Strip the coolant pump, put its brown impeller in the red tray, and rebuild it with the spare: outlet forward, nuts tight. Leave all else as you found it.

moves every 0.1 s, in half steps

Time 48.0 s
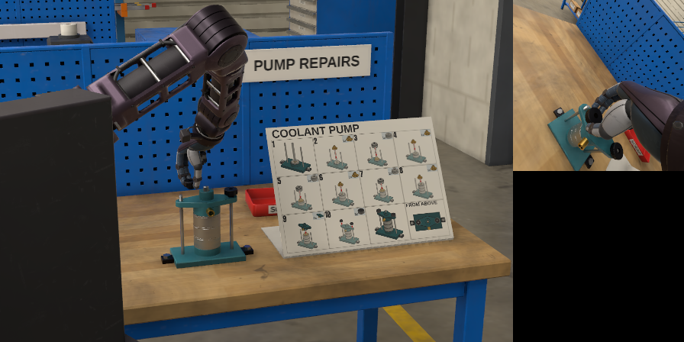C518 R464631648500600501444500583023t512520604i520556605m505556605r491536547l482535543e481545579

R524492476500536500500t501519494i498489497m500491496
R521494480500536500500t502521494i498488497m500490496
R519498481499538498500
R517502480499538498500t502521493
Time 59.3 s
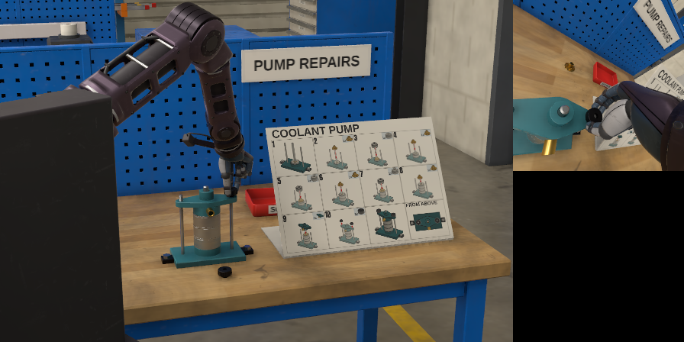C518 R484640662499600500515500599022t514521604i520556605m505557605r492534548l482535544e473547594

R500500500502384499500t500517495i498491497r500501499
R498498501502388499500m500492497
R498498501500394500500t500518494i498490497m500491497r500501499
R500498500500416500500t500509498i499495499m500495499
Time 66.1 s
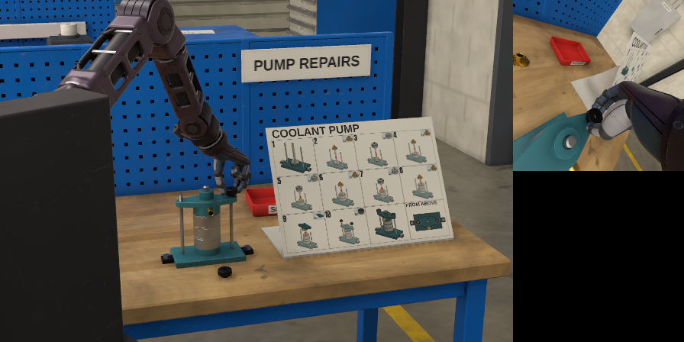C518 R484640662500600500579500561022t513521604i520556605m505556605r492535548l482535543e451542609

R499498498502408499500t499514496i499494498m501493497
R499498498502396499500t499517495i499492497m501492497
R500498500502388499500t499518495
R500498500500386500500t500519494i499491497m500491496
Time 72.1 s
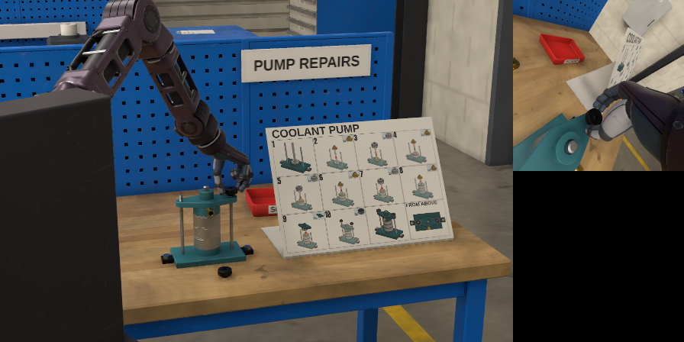C518 R484640662500600501587499549032t513517604i519561605m505562605r491532553l481534548e440543615

R501500497500568500500t500505500i500495500m500495500
R502500495500596500500
R498498496500612500500t500502500i501500500m501500500
R497500499499612503500t502509498i500498499m500499499r500501499l500500499
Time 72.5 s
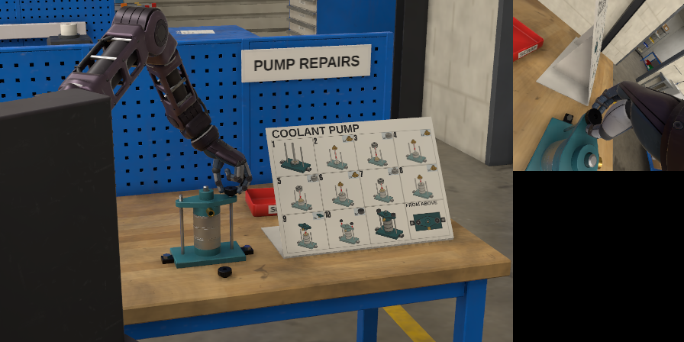C518 R485640662501600500600499500026t511518605i519557605m505557605r492533555l482533550e445549616

R496500497499580503500t502516496i499494498m500494498r500500498l500500498e509554522
Rt502521493i499490497m499490496r500500497
Rt502519494l501500498
R498498496502500499500t501515496i499491498m500491497r500500498l501501498
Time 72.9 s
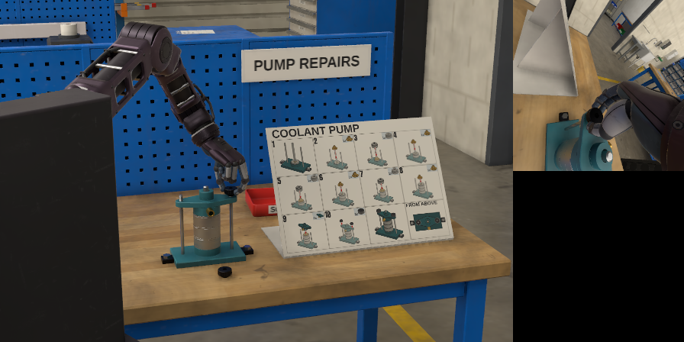C518 R484640662499600500590500456022t512522604i520557605m505557605r492533553l482533548e446556619

Rr500500498
Rt501517495i498490498m500490497r500500498l500500498
R499498498500482500500r500500498l500500498
R499498498500440500500r500500498
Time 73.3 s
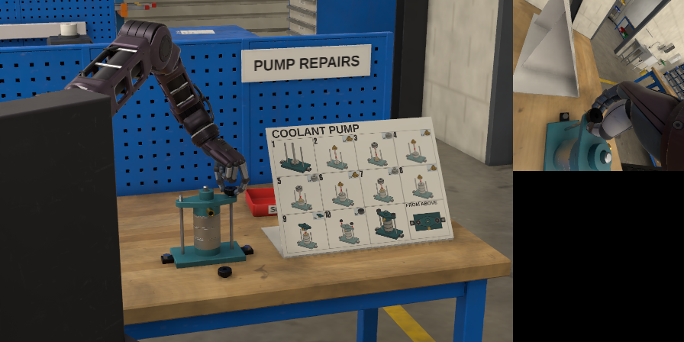C518 R484640662500600500594500465022t512521604i520556605m505557605r492533550l482534545e446555619

R502498499501404497500t501518495r500501498l500500498
R502498499501388497500t501519494i499491497e484448479
R499498498500394500500t502521493i499491497r500501499l500501498
R499498498500422500500r500501499l500501499
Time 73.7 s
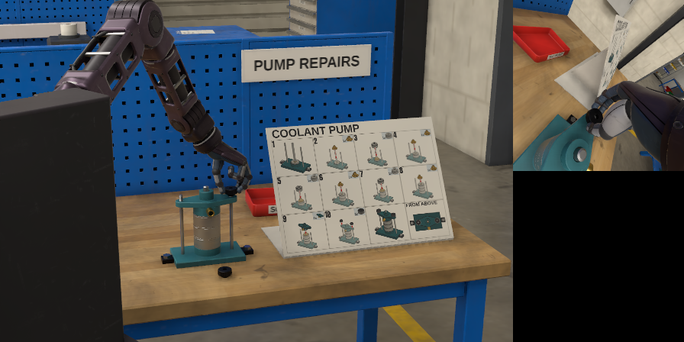C518 R484640662500600500593500538022t512521604i520556605m505556605r492534548l482534543e443545615

R499498498500444500500e479494502
R499498498500456500500e524492485
R501498497500456500500
R501498497500450500500t500520493r499501499
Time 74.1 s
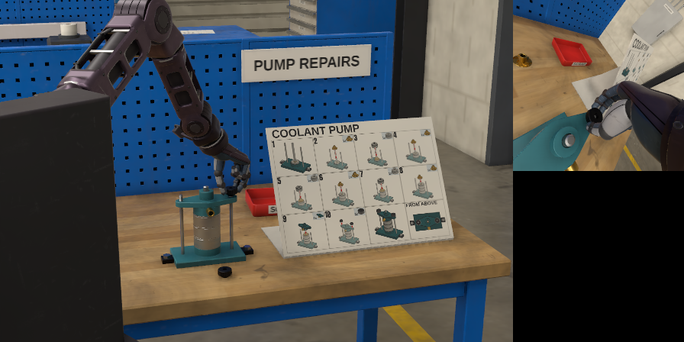C518 R484640662500600500575500566022t513521604i520556605m505556605r492535548l482535543e447542611

R502498499500432500500
R500498500502414499500
R499498498502400499500
R500498500502390499500
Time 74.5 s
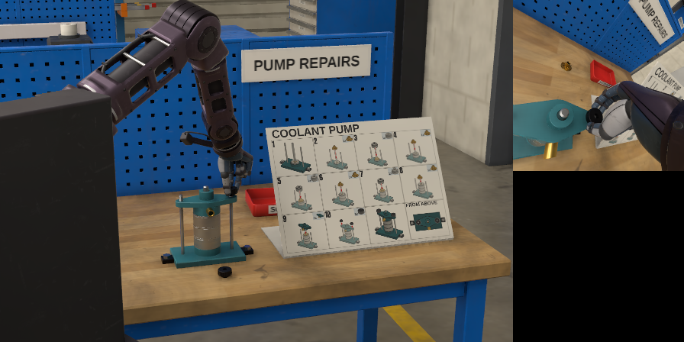C518 R484640662499600500521500598022t512522604i520556605m505556605r491536547l482535543e469545597

R500498500501384497500
R500498500501384497500
R500498500500390500500
R500498500500396500500t500518495
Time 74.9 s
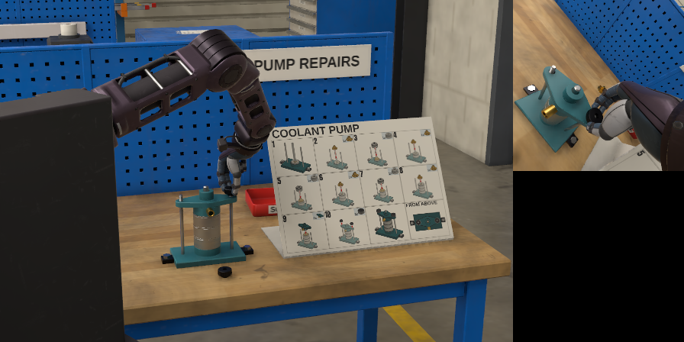C518 R484640661499600500444500583022t512522604i520556605m505556605r491536547l482535543e480557591

R500498500500422500500t500508498i499496499m500496498
R500498500500458500500t500499500i500501500m500501500
R500498500499514498500t500497500i500503500m500503500
R497498499499572498500t499496500i500503500m500504500
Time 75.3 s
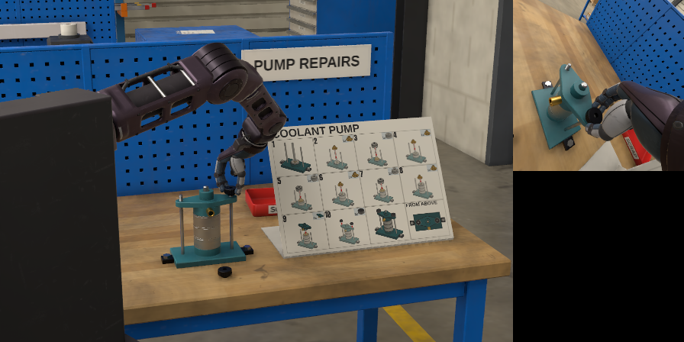C518 R485640662500600499433500574027t513519604i521559605m505559605r491536547l482535543e481564594

R497496499502606499500
R496496497502616499500
R497498499500618500500i500501500r500500503l500500502
R498498501500618500500r500499503l500499503
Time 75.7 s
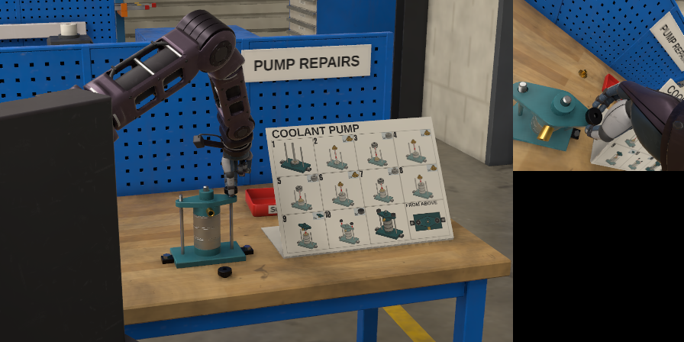C518 R484640661499600500509500600031t512517604i520560605m505561605r491536548l481535544e475549592

R498498501500610500500r500498506l501498505
R497500499499602498500i499501500r500500503l500499503
R497500499499590498500r500500503l500500503
R497500499499568498500e401500561
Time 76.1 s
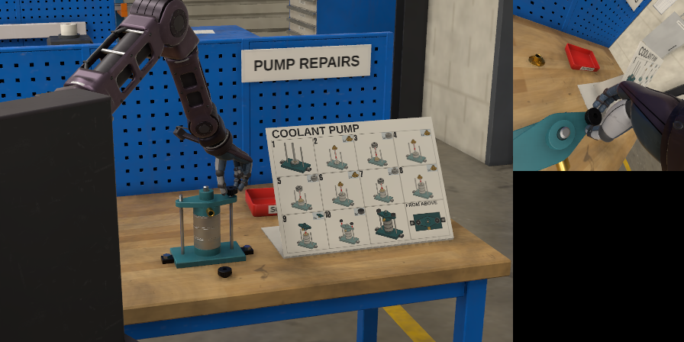C518 R485640662500600500571500570032t512517604i520561605m505561605r491535553l481533548e454542607

R497500499500550500500r500500502l501500502e412510551
R499498498502540499500
R499498498502538499500e451514528
R497500499500540500500r500499501
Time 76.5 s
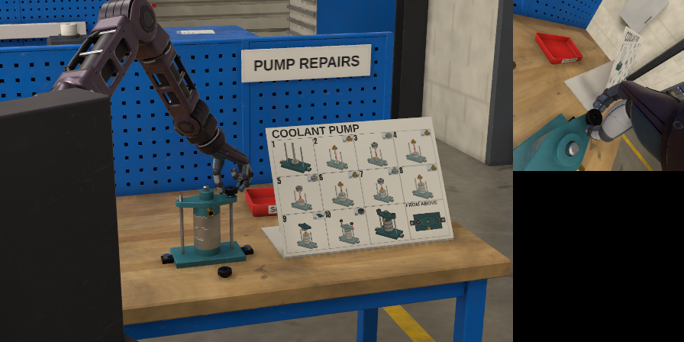C518 R484640662500600500589500546032t512517604i520561605m505561605r491535554l482533550e439544615

R499500498500560500500t500504500i500496500m500496500
R501500497500588500500
R498500496500608500500i500496500m500496500
R496500497501614502500t501503500i501500500m500501500
